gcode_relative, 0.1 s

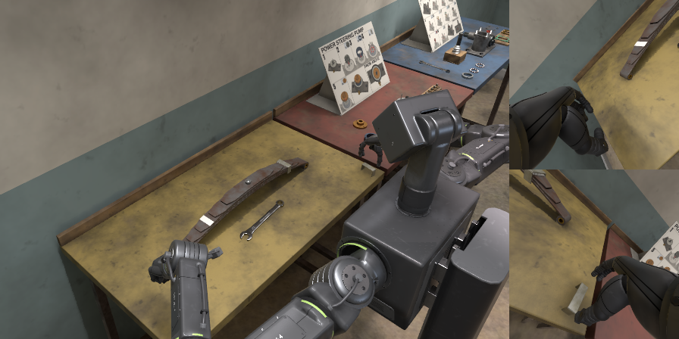R 409 -542 59, 0 0 -100, 99 -16 0, 63, tips 13 2 105, 20 77 105, 6 77 105, -8 34 56, -18 33 50. L 431 333 162, 0 0 -100, -100 10 0, 18, tips 14 -18 91, 14 -61 92, 6 -36 62, -8 -34 55, -18 -33 50. Base. Camera -175 727 1038, 53 -59 -61, -74 -67 1

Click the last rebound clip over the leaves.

T1 G91 G1 X-0.6 Y1.3 Z-4.9 A0.0 B0.0 C0.0 S63.3
T2 G91 G1 X-0.3 Y0.0 Z0.2 A0.0 B0.0 C0.0 S17.8
